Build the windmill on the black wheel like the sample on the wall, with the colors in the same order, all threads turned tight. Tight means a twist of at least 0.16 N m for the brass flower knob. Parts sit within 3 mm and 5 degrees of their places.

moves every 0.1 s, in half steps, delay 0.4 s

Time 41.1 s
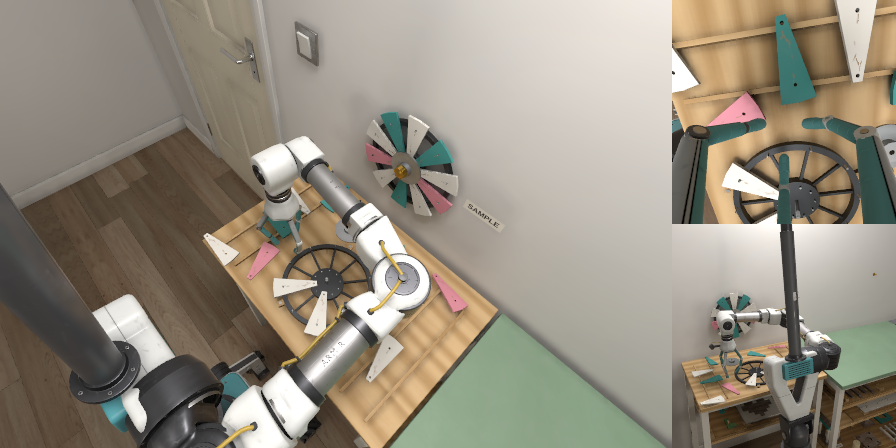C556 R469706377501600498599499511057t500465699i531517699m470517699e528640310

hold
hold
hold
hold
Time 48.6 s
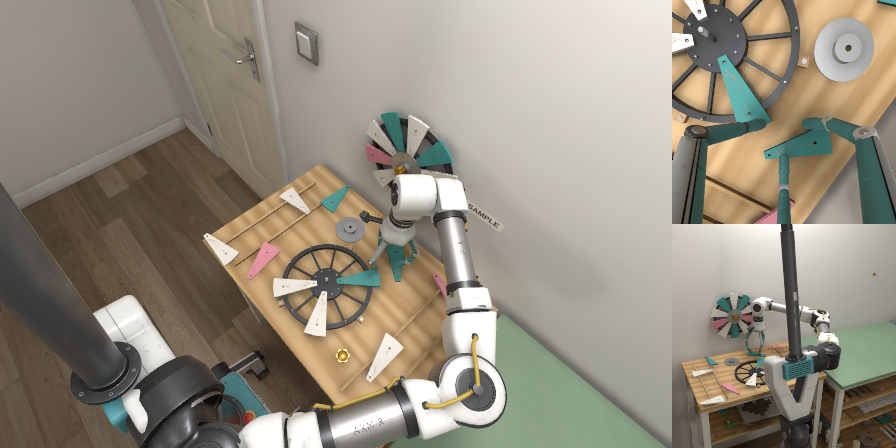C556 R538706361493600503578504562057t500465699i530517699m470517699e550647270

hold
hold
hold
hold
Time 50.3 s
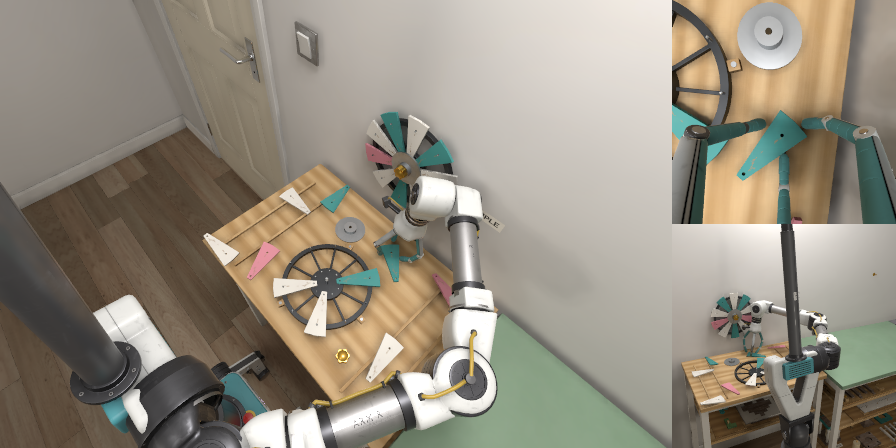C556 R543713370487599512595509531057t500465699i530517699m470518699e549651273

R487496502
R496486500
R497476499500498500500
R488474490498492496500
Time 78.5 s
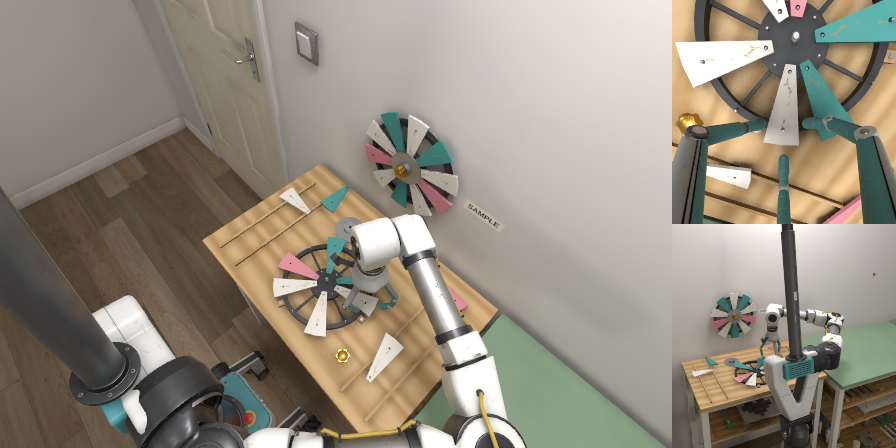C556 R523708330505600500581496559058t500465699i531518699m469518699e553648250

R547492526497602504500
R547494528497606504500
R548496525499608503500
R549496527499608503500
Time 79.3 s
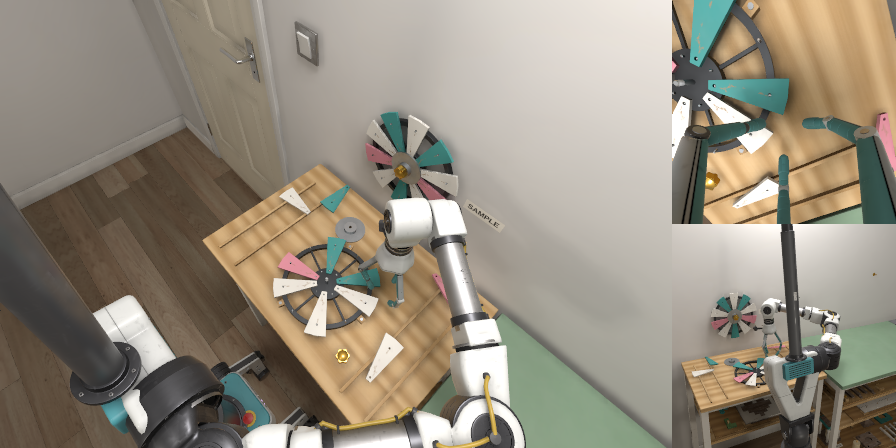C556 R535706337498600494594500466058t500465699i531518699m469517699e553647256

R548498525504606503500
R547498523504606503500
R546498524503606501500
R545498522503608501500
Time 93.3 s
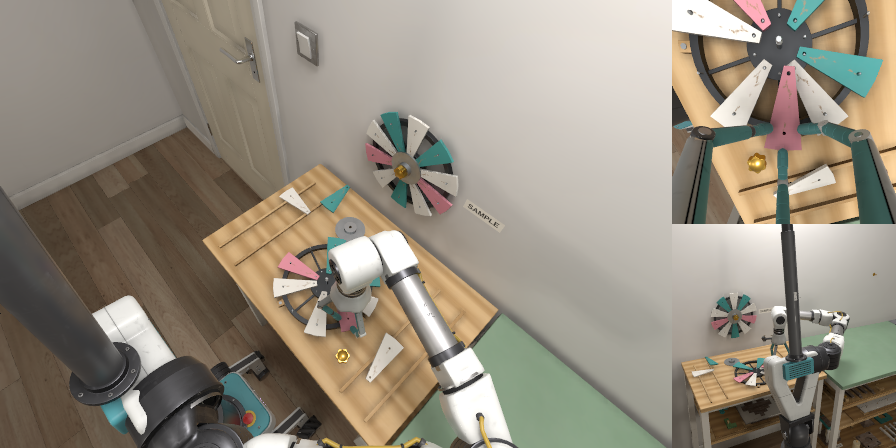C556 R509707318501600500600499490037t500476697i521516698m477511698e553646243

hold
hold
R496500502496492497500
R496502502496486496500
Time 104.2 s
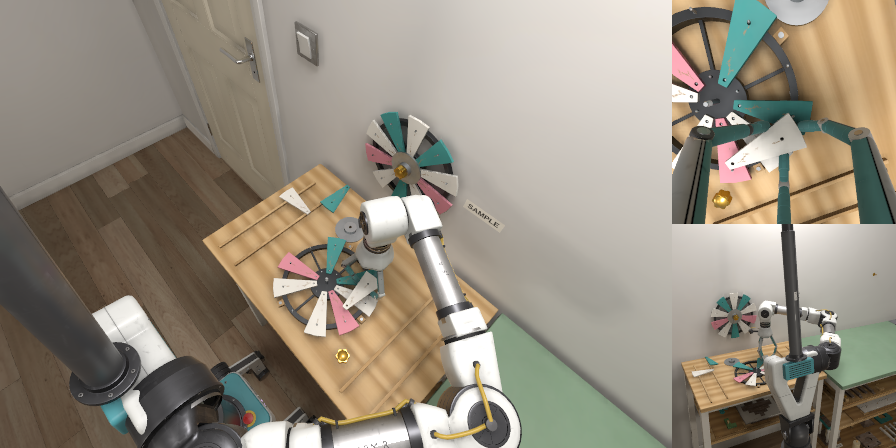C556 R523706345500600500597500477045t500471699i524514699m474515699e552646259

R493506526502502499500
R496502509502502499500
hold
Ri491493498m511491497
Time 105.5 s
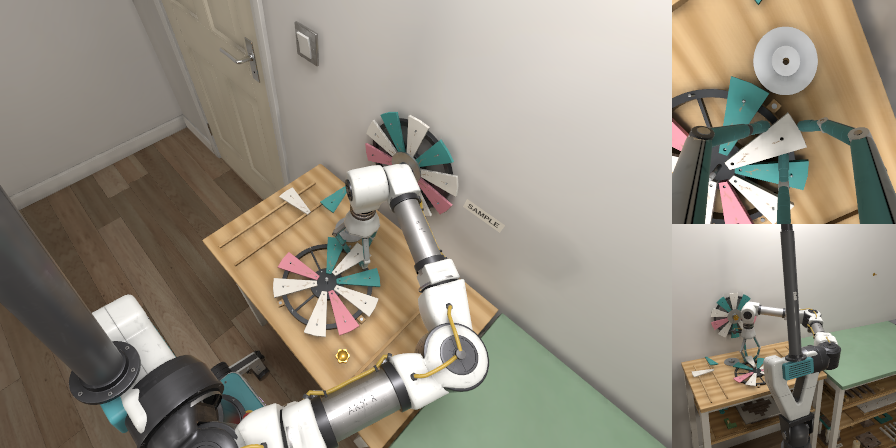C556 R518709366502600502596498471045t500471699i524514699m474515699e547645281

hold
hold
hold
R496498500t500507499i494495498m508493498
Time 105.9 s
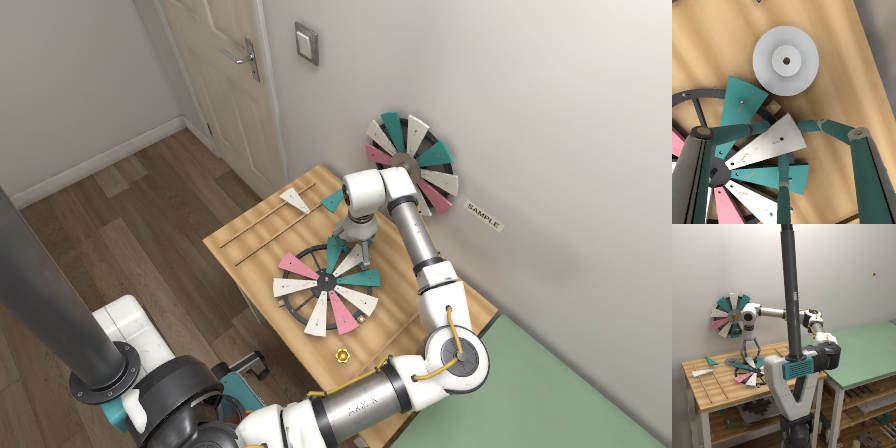C556 R519711366504600503596497472045t500471699i524514699m474515699e547646280

Rt500502500i498498500m503498500
Rt500499500i501500500m499500500
R497496499i501501500m499501500
Rt500498500i501501500m498501500
Rt500498500i502501500m498501500
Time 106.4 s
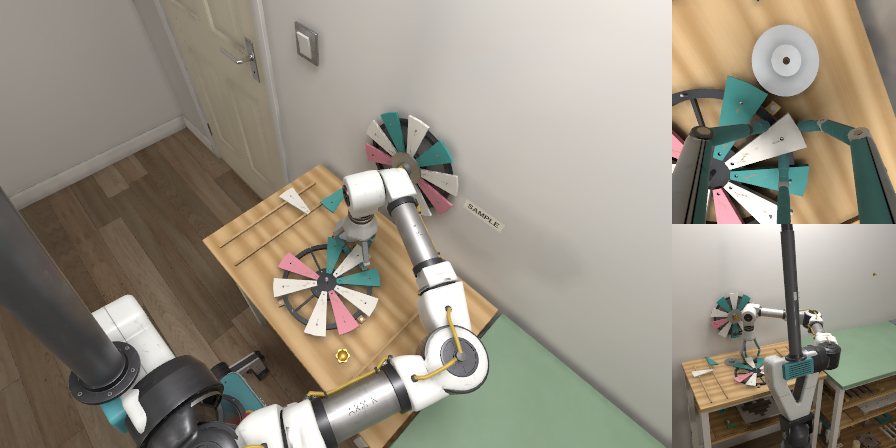C556 R519711366504600503596497472045t500471699i524514699m474515699e547646280

Rt500497500i503502500m497501500
Ri504502500m498501500
Rt500498500i503502500
hold
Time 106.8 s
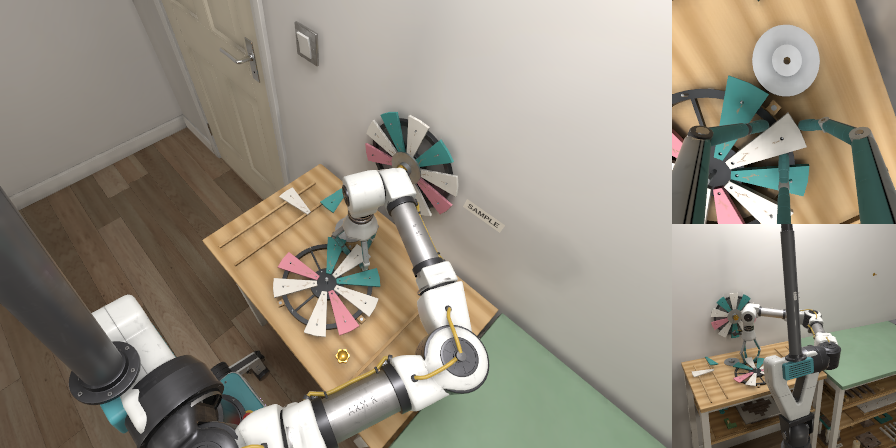C556 R519711366504600503596497472050t500469699i526515699m472516699e547646280

R498496501t500499500
R498488501
R497478504500498500500
R491472518504496500500
R487472536508492498500
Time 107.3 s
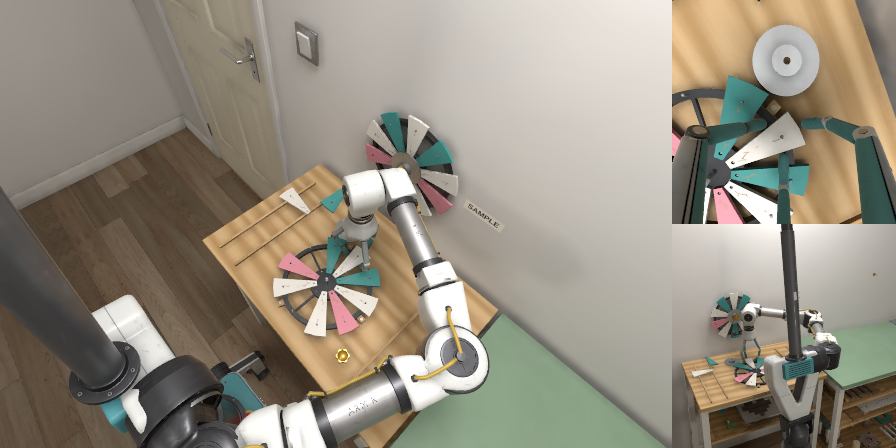C556 R519711366504600503596497472056t500465699i530517699m470517699e547646280

R478478567514488497500
R473482594520484495500
R466486620525480496500
R464490632528478497500
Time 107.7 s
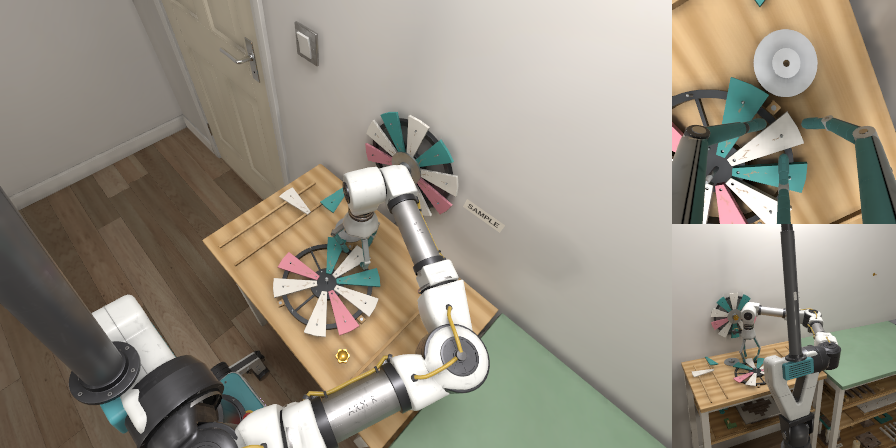C556 R518709367504600504596498473057t500465699i530517699m470517699e547645281

R463496640530476496500
R465500639530476496500
R465502632529478499500
R469504621527480500500
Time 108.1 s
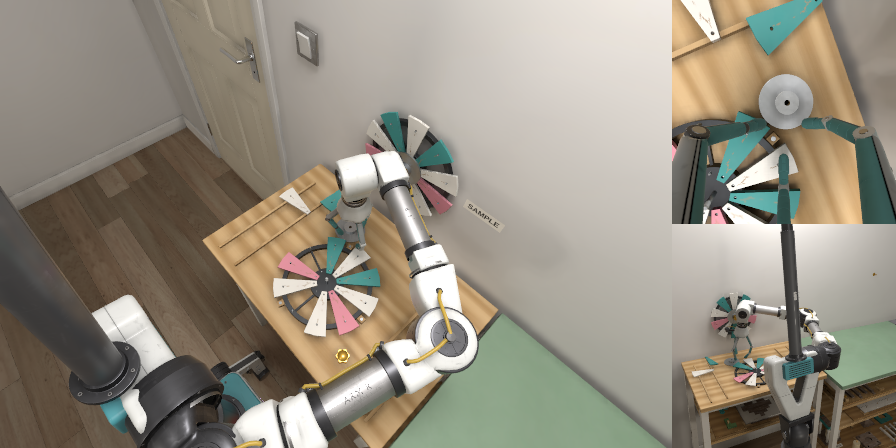C556 R515705382505599515598498481057t500465699i530517699m470517699e543644289

R475508598522484500500
R481510573518488500500
R488508539511492499500
R493504517
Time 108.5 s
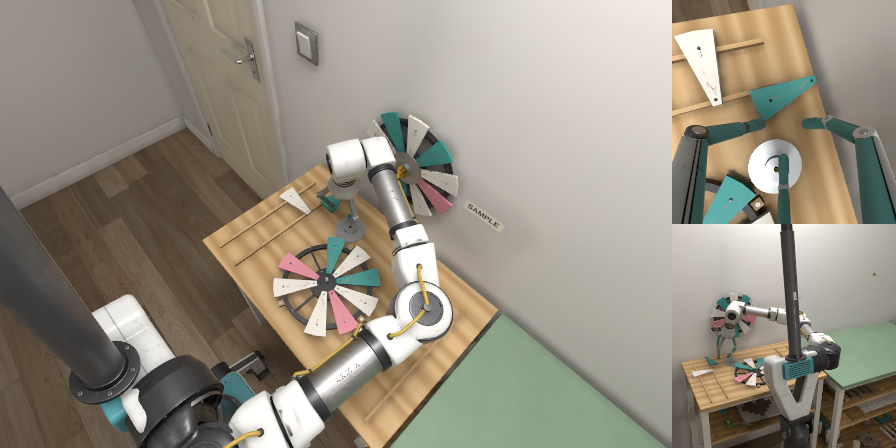C556 R508705407502595531600499495057t500465699i530517699m470517699e536647301

hold
hold
hold
R499506498
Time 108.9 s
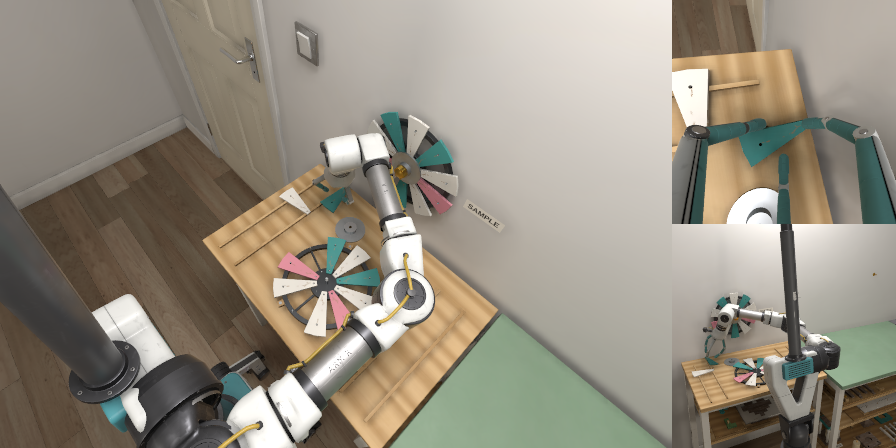C556 R505707422499591541600500503057t500465699i530517699m470517699e531650307

R499516498503500501500
R499522498
R498522501
R492514502
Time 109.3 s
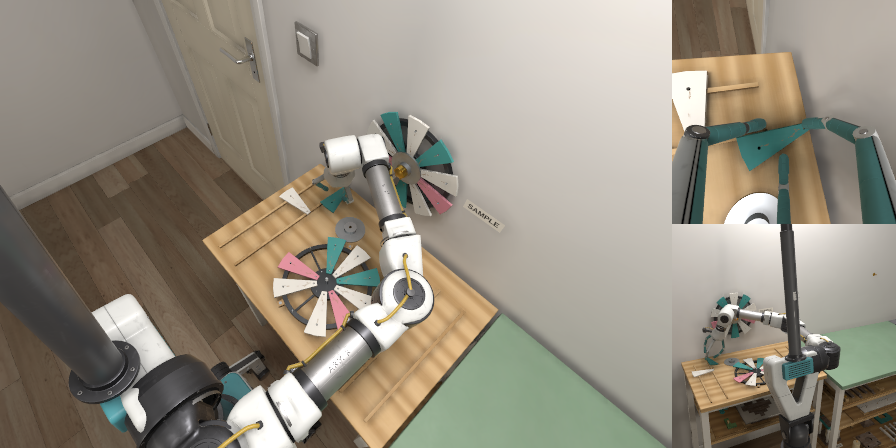C556 R504707423499591542600500504057t500465699i530517699m470517699e531651307

R483506506
R479500506
R477498507
R477498507
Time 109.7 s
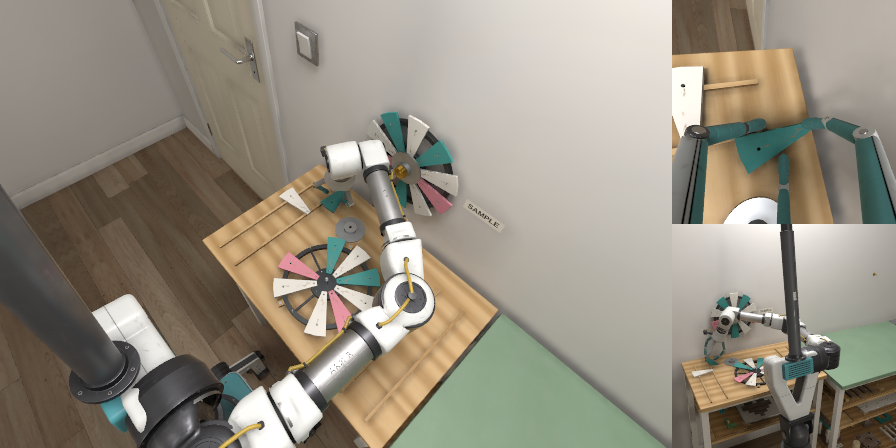C556 R505711423498590543600500504057t500465699i530517699m470517699e532653306

R479498506
R484498504
R492496502
R497486499
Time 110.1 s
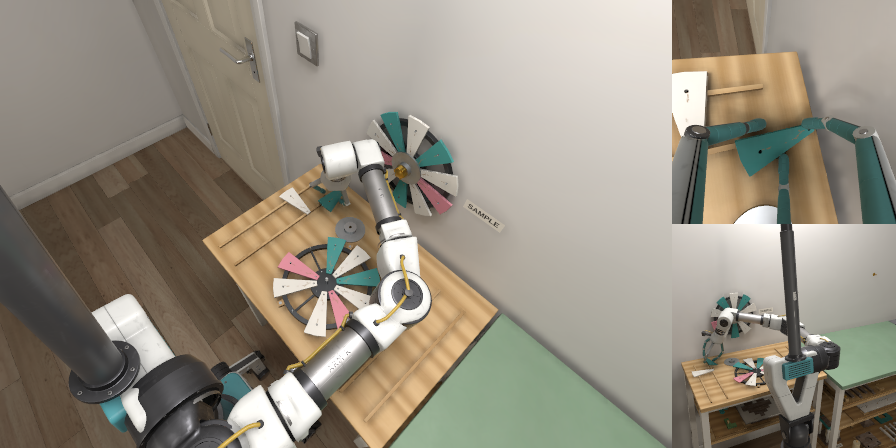C556 R502711424498590543600500504057t500465699i530517699m470517699e530653308

R499476498497502499500
R499474498496512500500
R495478498489528501500
R489482496482548500500
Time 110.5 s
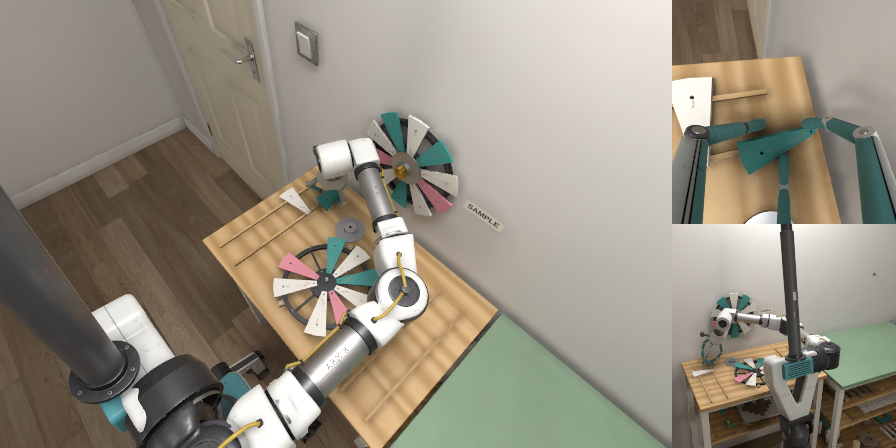C556 R499711424498590543600500504057t500465699i530517699m470517699e529653309

R484482495477564503500
R482484491471576505500
R480488488470584511500
R481492485470588515500
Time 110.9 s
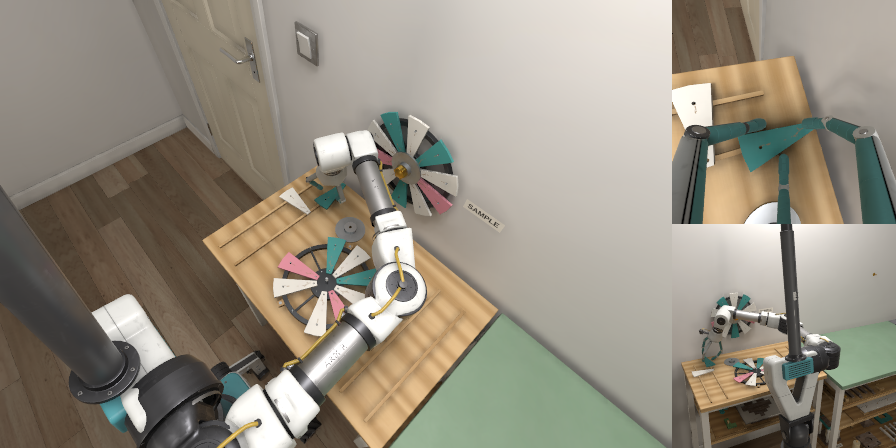C556 R500707424502592539600501494057t500465699i530517699m470517699e528650311

R482496482471588519500
R485502483477584521500
R487506484481578521500
R492508488485564519500
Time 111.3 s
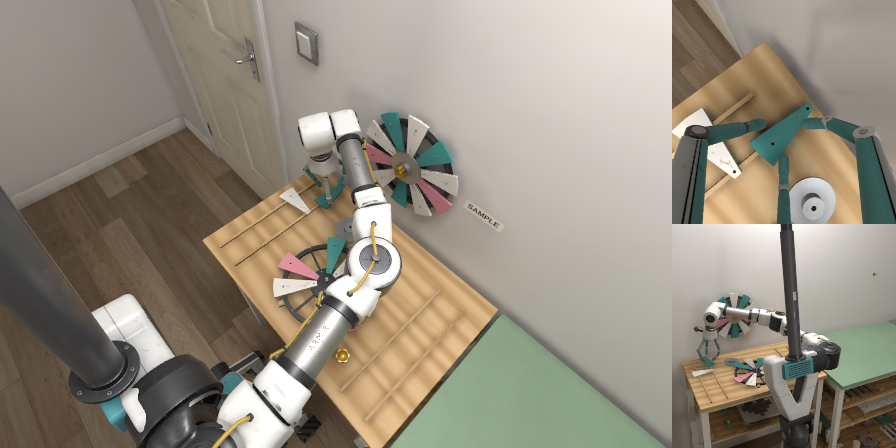C556 R498706421511597519587500450057t500465699i530517699m470517699e517643320

R496508493489548514500
R498506496494528510500
hold
R497500499500504500500
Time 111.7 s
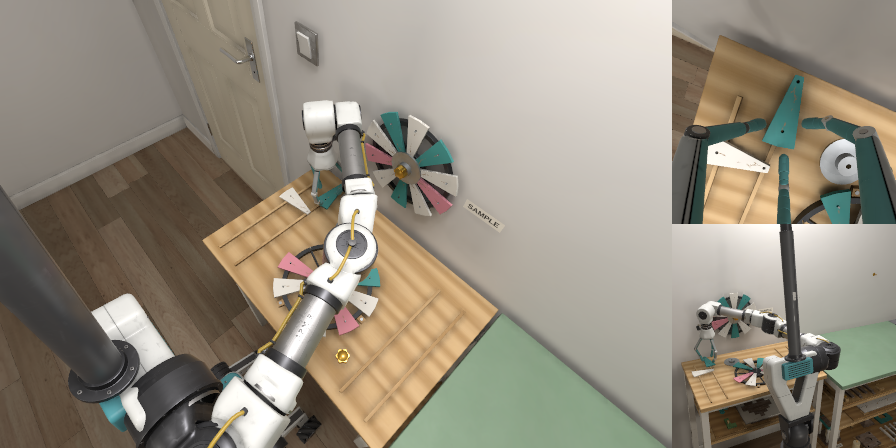C556 R495707417503600501552499415057t500465699i530517699m470517699e507643327

hold
hold
R496488502508508494500
R496478509514518488500
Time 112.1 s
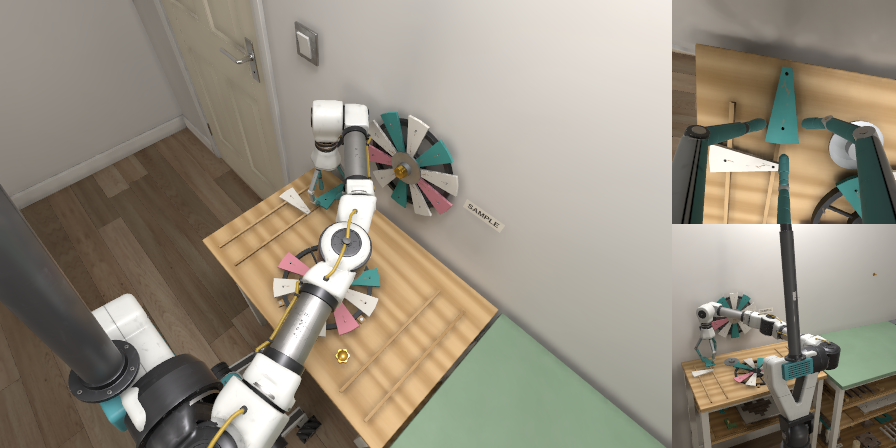C556 R495708416497600497537498407057t500465699i530517699m470517699e504644329

R493476526524532477500
R491484540528542470500
R488498544527542469500
R491506536522536473500
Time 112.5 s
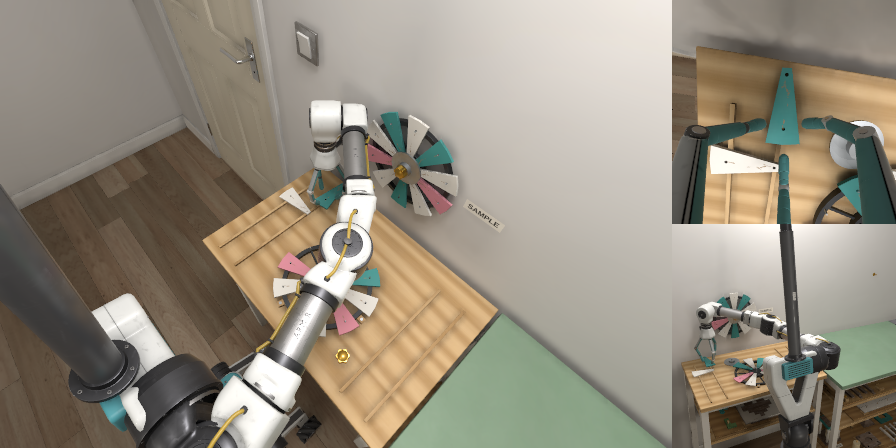C556 R495707417500600500534500406057t500465699i530517699m470517699e505644329

R496510522513522482500
R496506511508512489500
hold
R497500499
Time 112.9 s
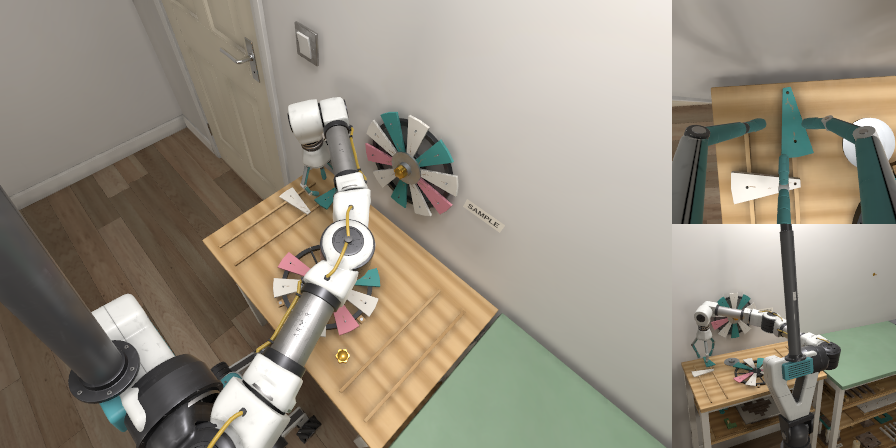C556 R495705424517598513513511401057t500465699i530517699m470517699e506641328

hold
hold
hold
hold
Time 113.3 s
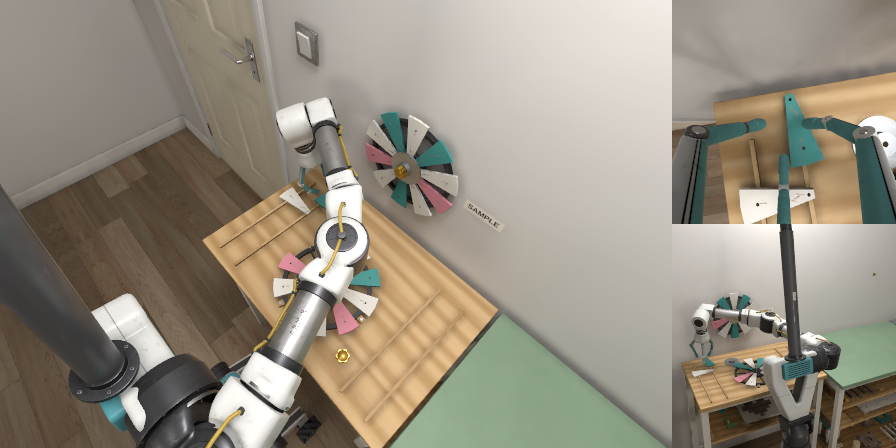C556 R495706426525596516506515401057t500465699i530517699m470517699e504640329

R498498496
hold
hold
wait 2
R490502494
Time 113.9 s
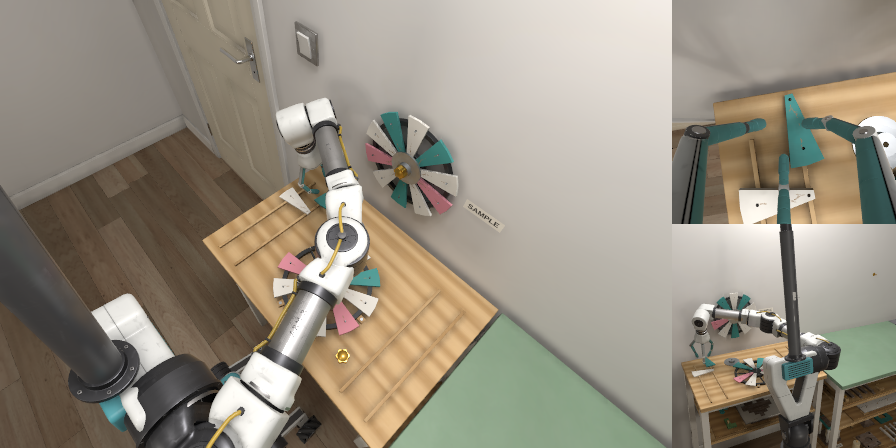C556 R495706426525596516506515401057t500465699i530517699m470517699e504640329

R483506488
R482510487
R486514489
R490516494
R494518496
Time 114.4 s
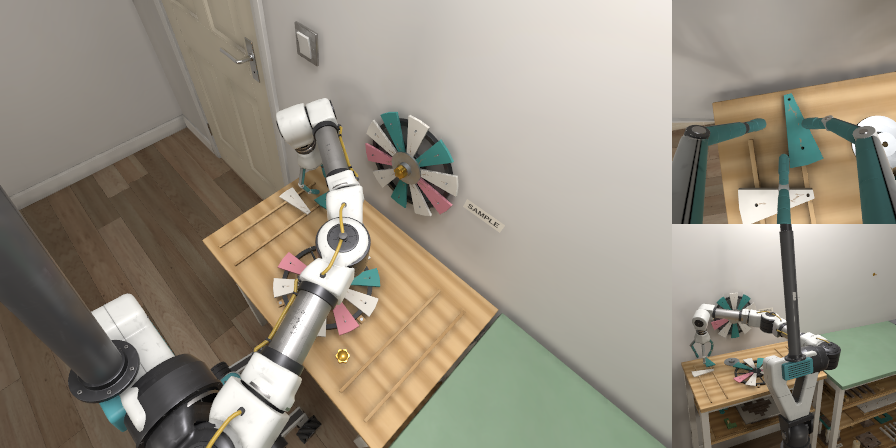C556 R495706426525596516506515401057t500465699i530517699m470517699e504640329

R500512496
R504506491
R510500488
R509498487
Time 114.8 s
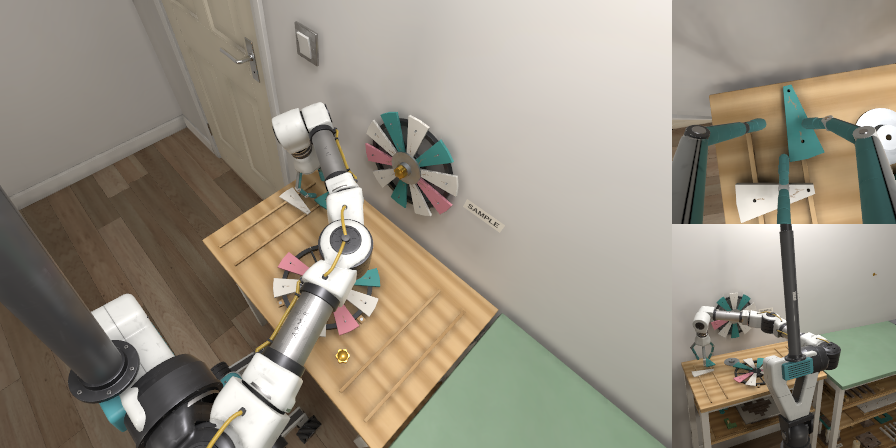C556 R493709424525596516506515401057t500465699i530517699m470517699e505642328

hold
R500496496
R498486501
R496474502498498501500
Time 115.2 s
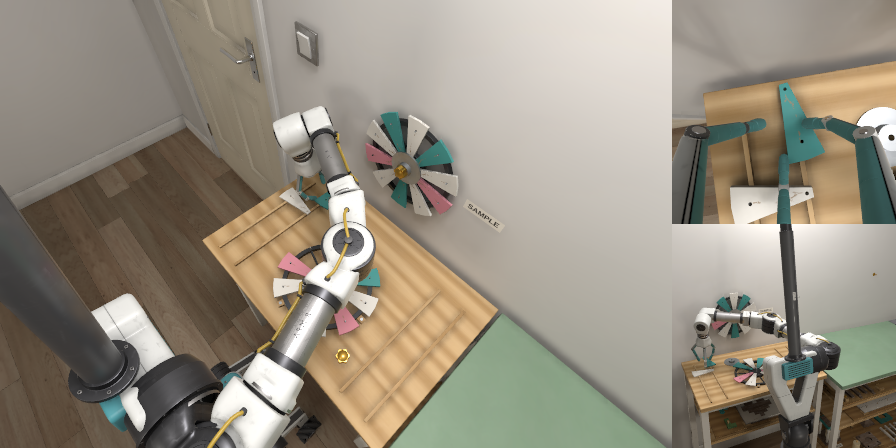C556 R493711423525596516506515401057t500465699i530517699m470517699e507642327

R499466498499488507500
R504466489499476516500
R514476470499460530500
R521490458497448539500
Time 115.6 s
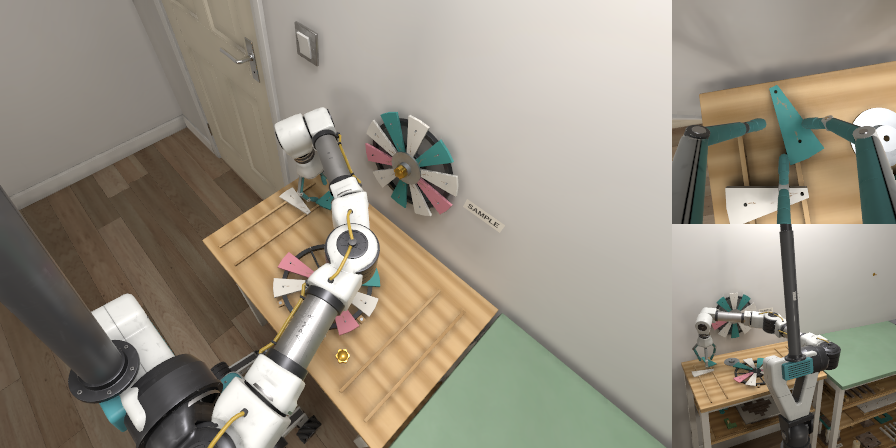C556 R494710422525596516506515401057t500465699i530517699m470517699e508642327

R520506461497450538500
R514518475497458530500
R504516489498474519500
hold
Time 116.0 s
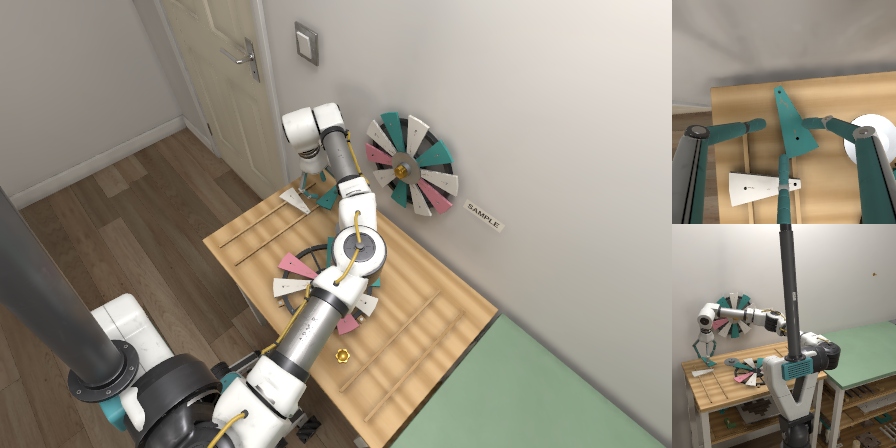C556 R494705421515597518517515403057t500465699i530517699m470517699e513642323

hold
hold
hold
R496504504487494491500
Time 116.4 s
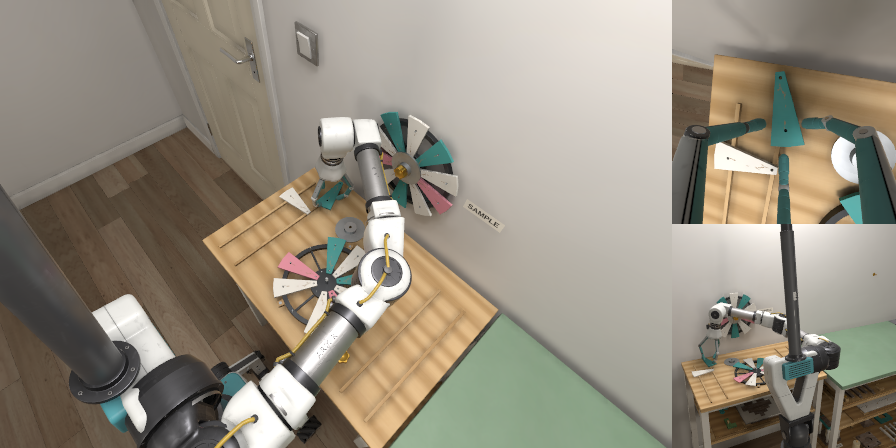C556 R496708415491598517539519410057t500465699i530517699m470517699e522649317

R493508508476488483500
R489512510472486480500
R490516507478490482500
R496520502
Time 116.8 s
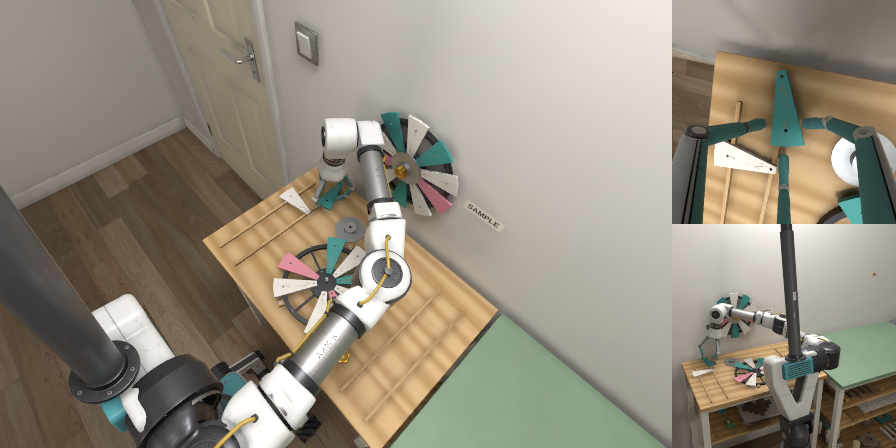C556 R496708415489598516540519410057t500465699i530517699m470517699e522649317

R499522498
R501514497
hold
R497500499
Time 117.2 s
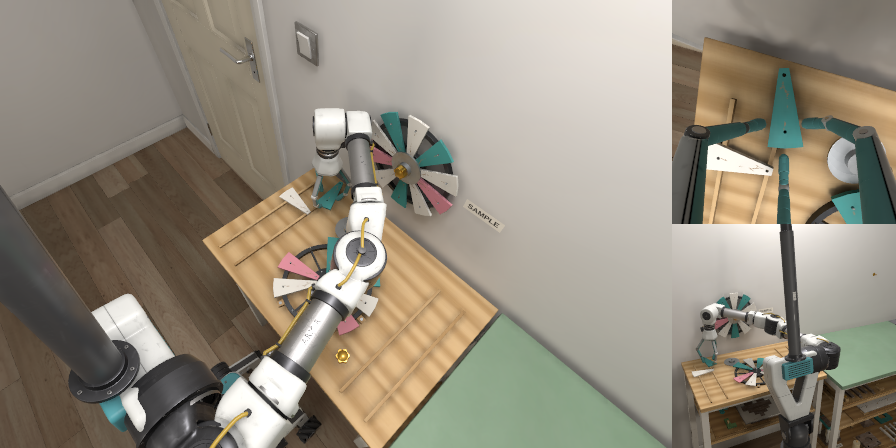C556 R495710416498600502547503412057t500465699i530517699m470517699e510646326

hold
hold
Rt500505500i495497500m505498500
Rt500511500i490495500m509495500
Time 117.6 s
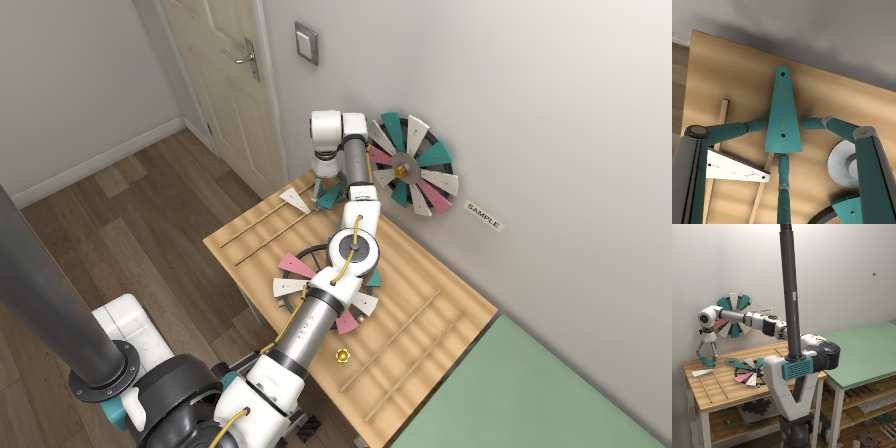C556 R496713416500600500547500412057t500465699i530517699m470517699e508647327

Rt500503499i496498499m504498499
Rt500506499i491495498m509495498
Rt500508497i488492496m512493496
Rt500509498i489493497m511494497
R497494499
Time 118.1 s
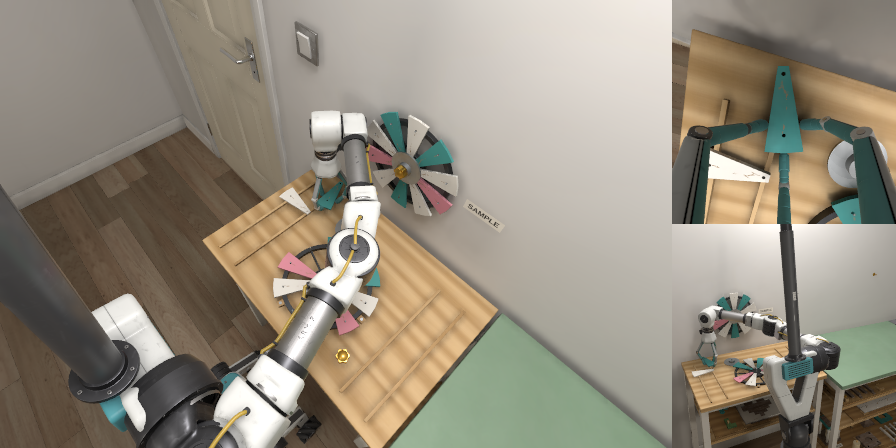C556 R496713416500600500547500412048t500470699i526515700m473516699e508647327

R497486499
R495478489m509494498
R490474471500502500500
R484476441500504500500
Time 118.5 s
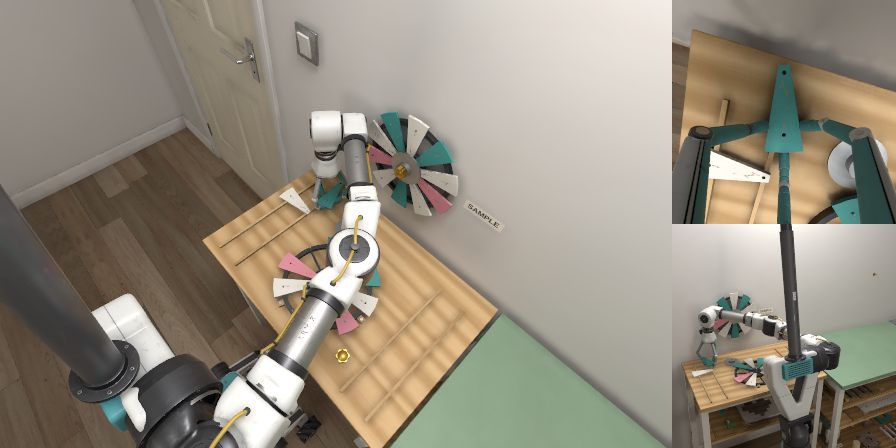C556 R496713416500600500547500412046t500471699i525515699m475515699e508647327

R476478412500508500500
R469480386498510501500
R466484365498512501500i490492497
R462488353498514501500
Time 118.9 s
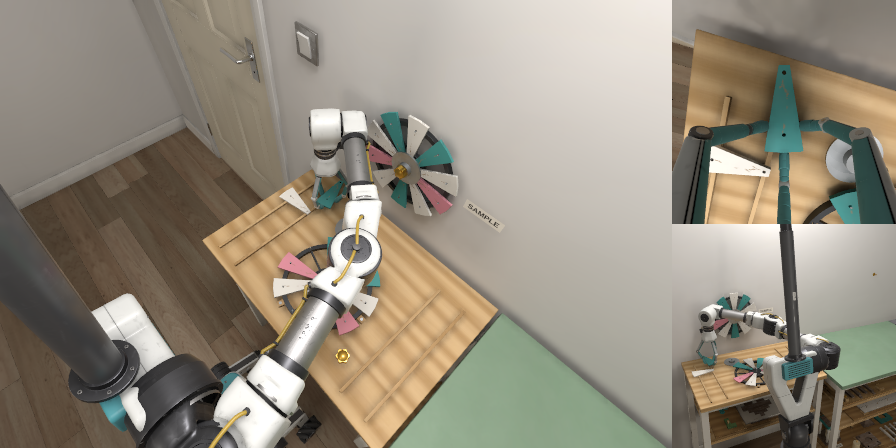C556 R495711414500600500547500412046t500471699i525515699m475515699e510646326

R459490348498514501500
R459492348498514501500
R459494348496514502500
R459498348496514502500
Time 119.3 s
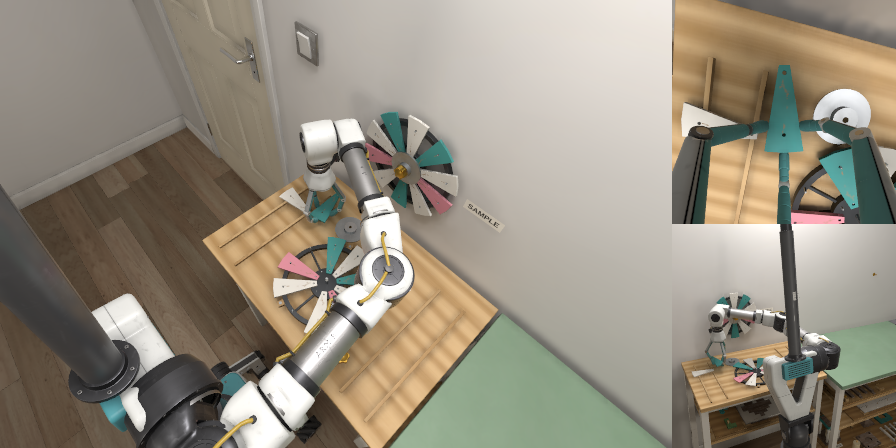C556 R491708397500600501542501409046t500471699i525515699m475515699e525646314

R460498350496512502500
R458500351496512500500
R458500351496514500500
R462504362496512500500
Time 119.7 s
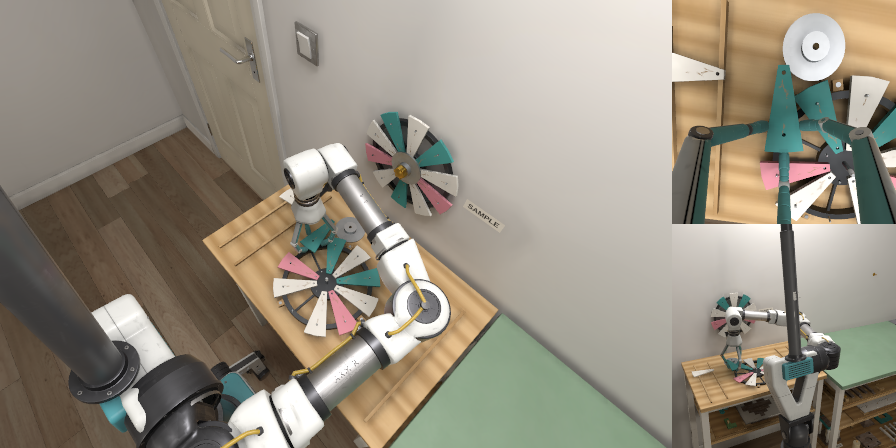C556 R485706370500600502535501406046t500471699i525515699m475515699e537647299

R467504382498510501500
R477506413498508501500
R483506444
R489504470
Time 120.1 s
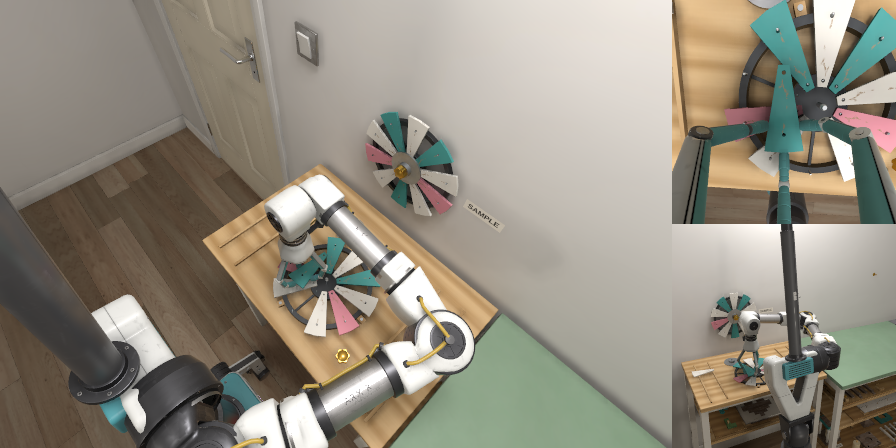C556 R479706344501600501527501404046t500471699i525515699m475515699e544648286

R492502488498502501500
hold
Ri490491497
hold
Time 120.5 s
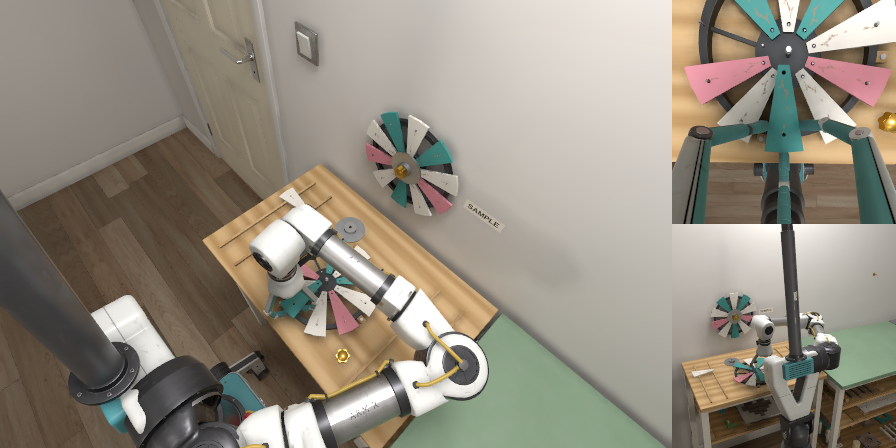C556 R475708326500600501522501402046t500471699i525515699m475515699e547649279

hold
hold
hold
hold
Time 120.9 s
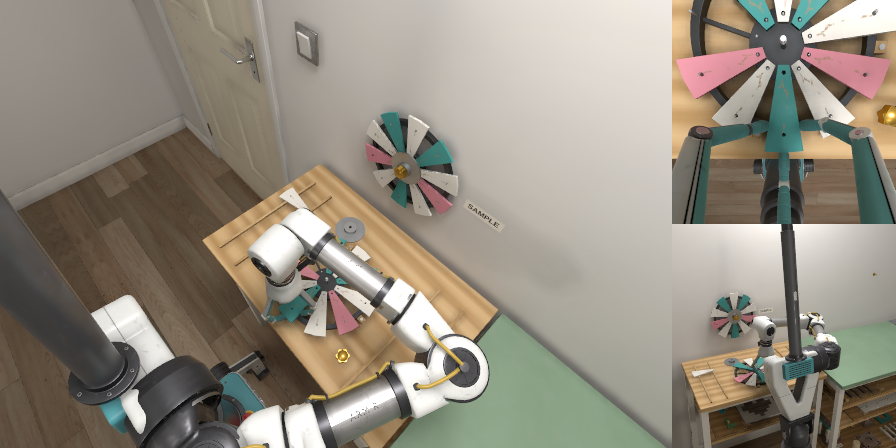C556 R474708325500600500521500402046t500470699i526514699m475515699e548650278

hold
R497502504495502503500
R497504504489502505500
R497508504
R498510501
R497512499
R497512499
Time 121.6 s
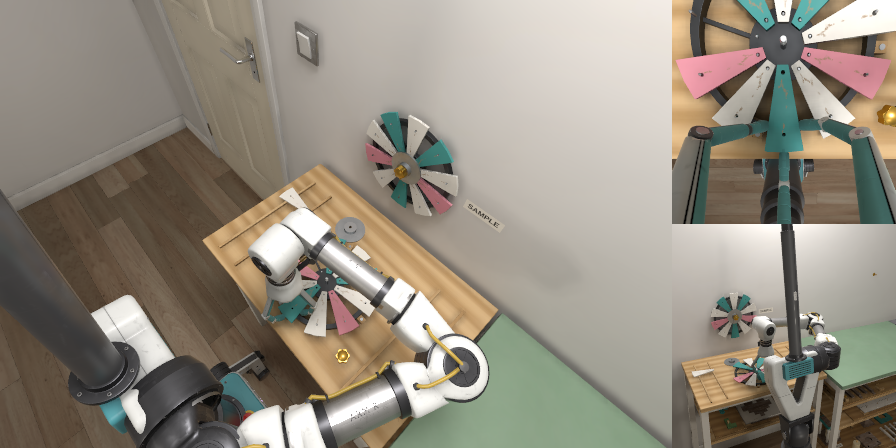C556 R474708325500600499521500402046t500470699i526514699m475514699e548650278

hold
hold
hold
Rt500506499i492494498m507495498
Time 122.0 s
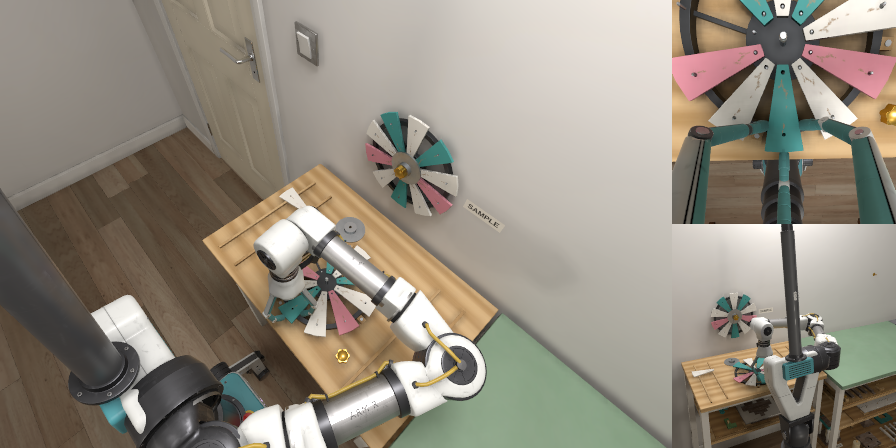C556 R474710325497600495520496402046t500470699i526514699m475514699e547652279

Rt500502500i497498500m502498500
Rt500499500i501500500m499500500
Rt500499500i501501500m499501500
Rt500498500i502501500m499501500
Rt500498500i502501500m498501500
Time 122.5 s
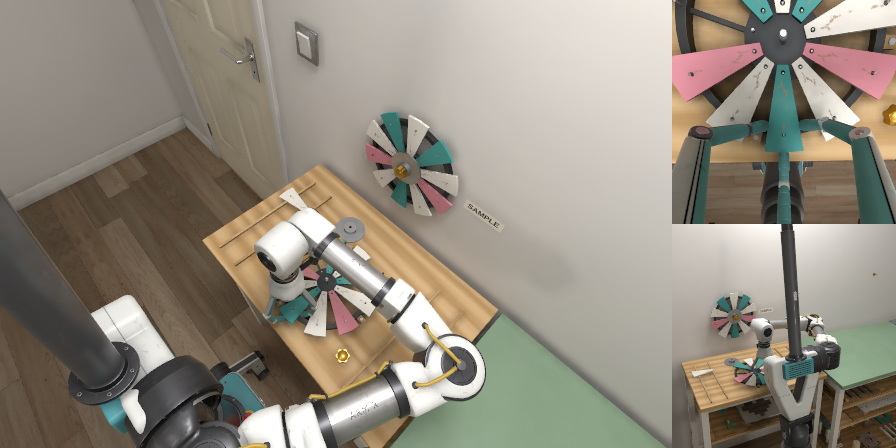C556 R474711325497600495520496402046t500470699i526514699m475514699e547653279

Rt500498500i502501500m498501500
Ri502501500m497501500
Rt500499500i502501500m498501500
Rt500499500m498501500
R496496500t500499500i501501500
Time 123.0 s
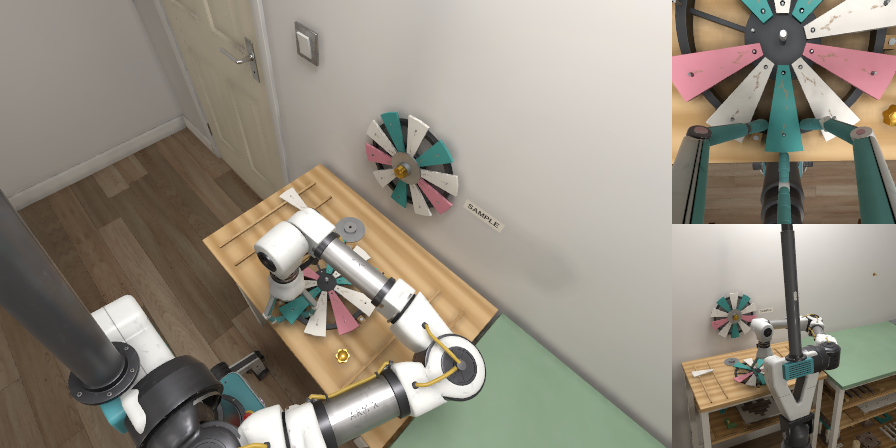C556 R474711325497600495520496402051t500468699i528516699m473516699e547653279

R496488500
R497478504500502500500
R496476520500510500500
R494478541500520500500e493482521
R492482573502536499500
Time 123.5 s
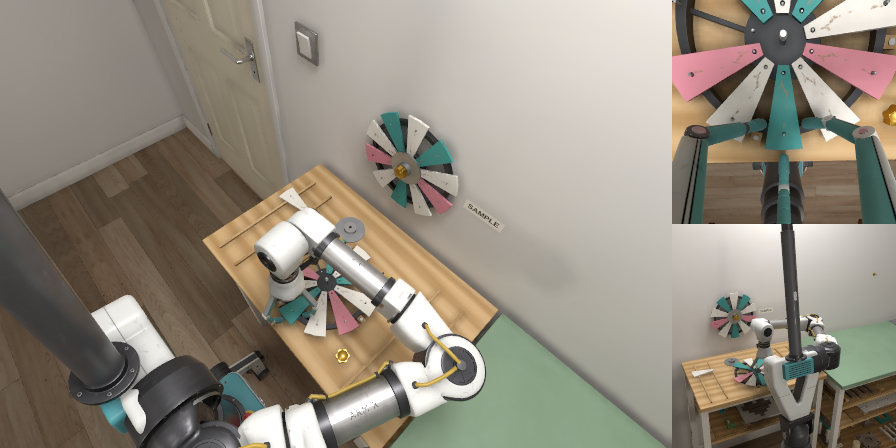C556 R474711325497600495520496402057t500466699i531517699m470517699e547653279

R490486601503548496500
R488490623503558496500
R486492637503564496500
R485492644503566496500
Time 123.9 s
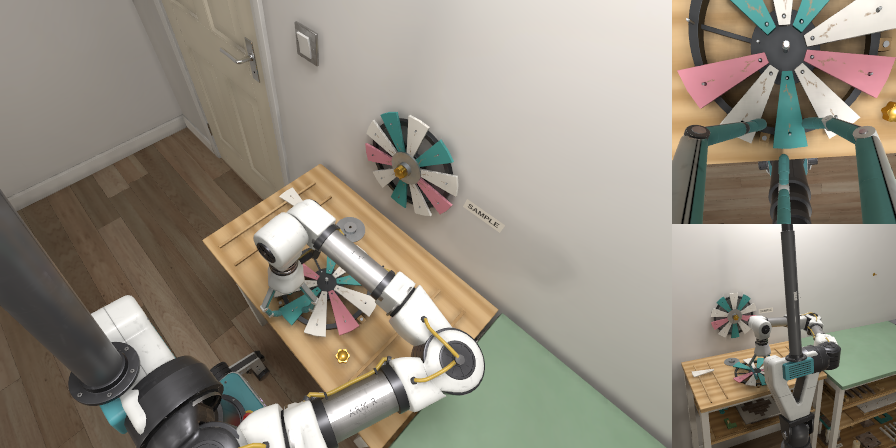C556 R474708329497600496513496401057t500466699i531517699m470517699e547650281

R487494648502568495500
R487496648502568495500
R486498646504568494500
R486498646504566494500
